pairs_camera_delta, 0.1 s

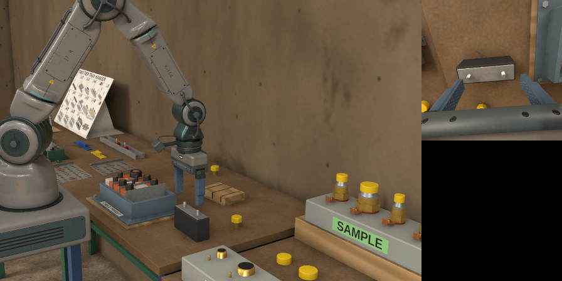R -56 142 1504, -1 96 26, -54 -22 81, 95. Base. Camera 629, 1 -97 -26

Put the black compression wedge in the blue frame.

position x=+6 y=+2 z=-8 rotation rx=-0.2 ry=+0.1 rz=-0.2
